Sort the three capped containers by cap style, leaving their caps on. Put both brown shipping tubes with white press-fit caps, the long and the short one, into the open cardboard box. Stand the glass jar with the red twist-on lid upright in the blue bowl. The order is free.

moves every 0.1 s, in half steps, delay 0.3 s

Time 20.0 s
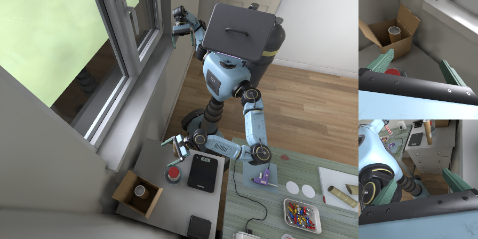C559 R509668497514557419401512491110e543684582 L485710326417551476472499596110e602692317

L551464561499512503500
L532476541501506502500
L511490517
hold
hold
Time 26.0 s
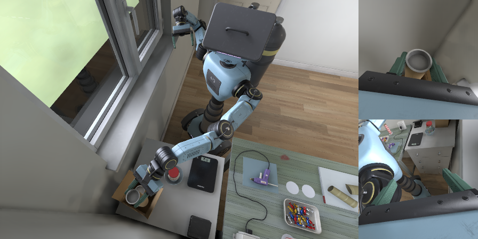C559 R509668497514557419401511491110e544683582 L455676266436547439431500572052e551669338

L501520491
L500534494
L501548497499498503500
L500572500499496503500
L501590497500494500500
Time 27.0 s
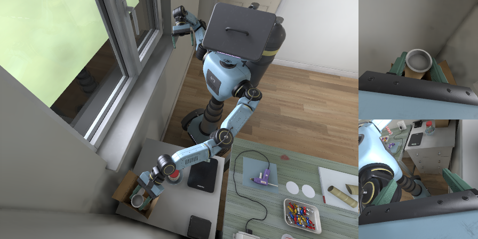C559 R509668497514557419401512491110e544683582 L455702265440545434426500568052e554683335

L498536501
L500520500
L500510500500500500518
L502506499
hold
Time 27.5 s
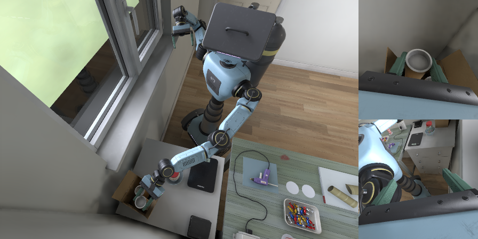C559 R509668497514557419401512491110e544683582 L455718265442546433424500565052e553691337

hold
hold
L500500500
hold
hold
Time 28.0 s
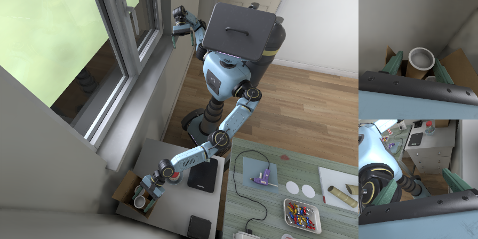C559 R509668497514557419401512491110e544683582 L455719265442546433424500565070e553691337

hold
hold
hold
hold
hold
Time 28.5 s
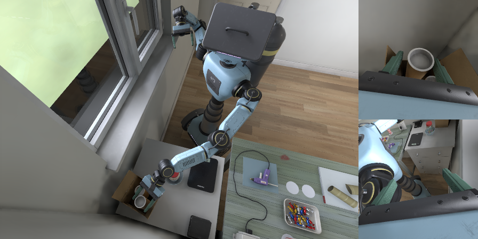C559 R509668497514557419401512491110e544683582 L455719265442546433424500565070e553691337

L510486513
L522468528500500500504
L537454539
L541444548500500500538
L543440554e560480463
L543438554500500500522
L540448544
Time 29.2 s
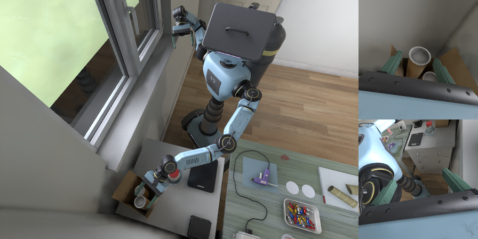C559 R509668497514557419401512491110e544683582 L460713270442546433424500565074e563692330

L529458536500500500500
L516478519
L505492507
hold
hold
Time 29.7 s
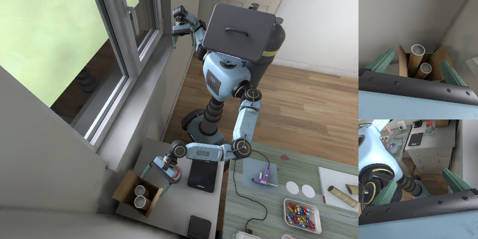C559 R509668497514557419401512491110e543684582 L470700282442546433424500565110e576687322

hold
hold
hold
hold
hold
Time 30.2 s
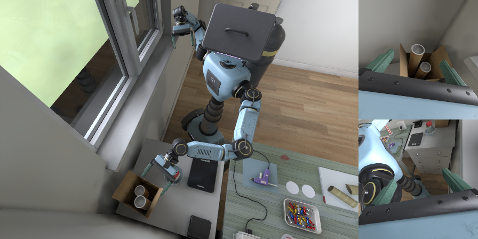C559 R509668497514557419401512491110e543684582 L471698283442546433424500565110e577687322

hold
hold
hold
hold
hold
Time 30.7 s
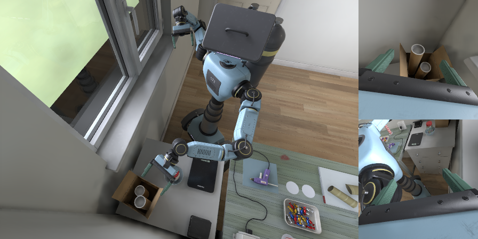C559 R509668497514557419401512491110e543684582 L471698283442546433424500565110e577687322

done
